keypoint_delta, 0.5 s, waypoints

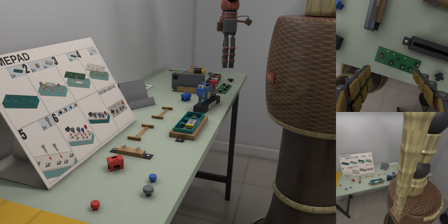R 249 256 1301, -1 100 -2, 1 2 100, 83. Base. Camera 382, 0 35 94, 100 0 0

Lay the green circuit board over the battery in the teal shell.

R512574525463501511541499495 B500500500
